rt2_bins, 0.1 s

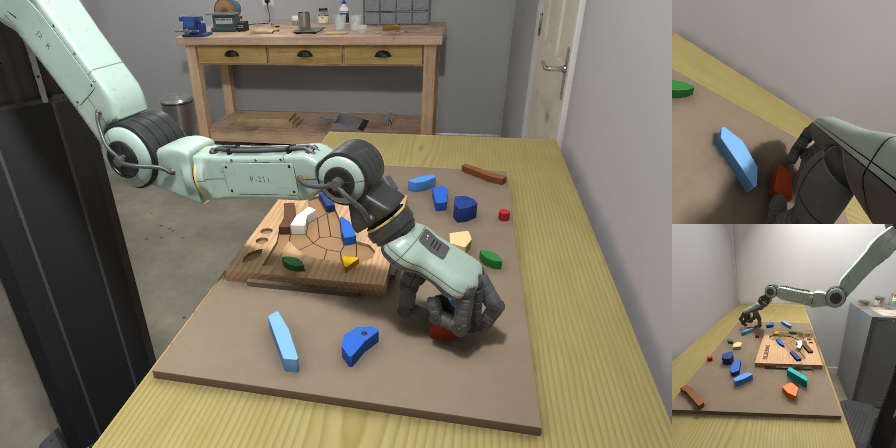R 709 305 27, 4 2 -100, 92 40 4, 30, tips 22 22 130, 22 91 131, 8 53 89, -13 48 79. Base. Camera 1062 -184 509, -68 57 -47, 66 75 -4

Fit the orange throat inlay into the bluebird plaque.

0 128 128 126 128 128 128 187 128 128 128 128 128 128 128 128 128 128 128 128 128 128 128
